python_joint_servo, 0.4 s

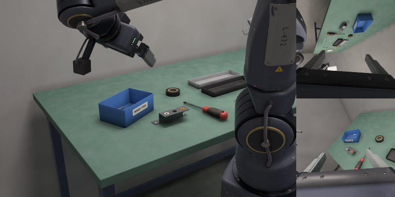R joints 18 -18 -10 123 49 64 103, 356 -221 316, 57 70 -43, 56 -71 -42, 110. L joints 32 -9 -10 101 37 90 53, 334 319 338, 39 -72 -57, 92 30 26, 110. Torso joints 522. Camera -208 749 510, 69 -62 -38, -68 -74 -3
right.servo_j([0.318, -0.319, -0.168, 2.154, 0.861, 1.116, 1.797])
right.gripper.move(0.110)
left.servo_j([0.560, -0.164, -0.174, 1.767, 0.647, 1.575, 0.927])
left.gripper.move(0.110)
torso.move(0.522)

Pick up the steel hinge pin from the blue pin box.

right.servo_j([0.318, -0.320, -0.167, 2.154, 0.861, 1.115, 1.799])
left.servo_j([0.498, -0.112, -0.097, 1.778, 0.588, 1.451, 0.862])
left.gripper.move(0.072)
